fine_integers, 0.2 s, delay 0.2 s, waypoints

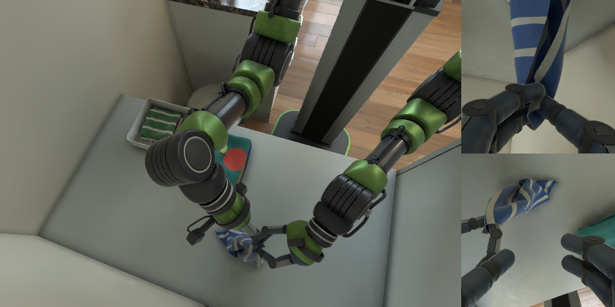R 653 -156 294, -2 6 -100, -29 -96 -6, 43, tips 0 -31 146, 12 30 147, -12 30 147. L 686 -79 206, 41 -68 -61, 86 51 2, 0, tips 0 4 145, 12 -3 146, -12 -3 147. Base. Camera 708 -108 831, -32 -20 -93, -43 90 -5
65338,-15560,29405,-30476,4458,390,4341,0,-3090,14562,1152,2967,14664,-1151,2957,14684,68571,-7930,20643,11404,19765,-5432,0,0,378,14512,1152,-263,14634,-1151,-333,14678,0,0,0

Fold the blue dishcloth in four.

64554,-18389,29698,-29963,6364,1360,4387,0,-3140,14562,1152,3019,14654,-1152,2960,14686,66805,-6146,22264,12137,20026,-5286,18,0,-2538,12534,1152,2071,13263,-1152,2120,13276,-36,-2,0
